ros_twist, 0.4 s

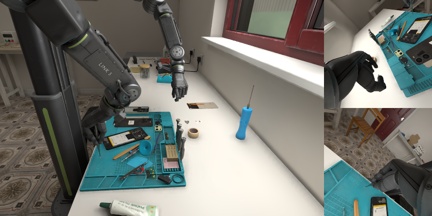R 158 -342 832, -2 5 -100, -100 0 2, 1, tips 13 30 105, 19 40 105, 5 47 106, -8 35 52, -18 33 47. L 434 -70 845, -6 0 -100, -13 99 1, 14, tips 14 -21 91, 14 -59 92, 5 -37 63, -8 -33 55, -18 -33 50. Base. Camera 324 -808 1180, 6 89 -45, 100 -6 2

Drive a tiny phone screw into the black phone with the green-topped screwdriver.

right_twist: {linear: {x: 0.021, y: 0.016, z: 0.041}, angular: {x: 0.00, y: 0.00, z: 0.00}}
right_gripper: {position: 0.000}
right_thumb: {thumb_x: 0.000, thumb_y: 0.000, thumb_z: 0.000}
right_index: {index_x: 0.000, index_y: 0.000, index_z: 0.000}
right_middle: {middle_x: 0.000, middle_y: 0.000, middle_z: 0.000}
right_ring: {ring_x: 0.000, ring_y: 0.000, ring_z: 0.000}
right_little: {little_x: 0.000, little_y: 0.000, little_z: 0.000}
left_twist: {linear: {x: 0.000, y: 0.000, z: 0.000}, angular: {x: 0.00, y: 0.00, z: 0.00}}
left_gripper: {position: 0.014}
left_thumb: {thumb_x: 0.000, thumb_y: 0.000, thumb_z: 0.000}
left_index: {index_x: 0.000, index_y: 0.000, index_z: 0.000}
left_middle: {middle_x: 0.000, middle_y: 0.000, middle_z: 0.000}
left_ring: {ring_x: 0.000, ring_y: 0.000, ring_z: 0.000}
left_little: {little_x: 0.000, little_y: 0.000, little_z: 0.000}
cmd_vel: {linear: {x: 0.000, y: 0.000}, angular: {z: 0.000}}
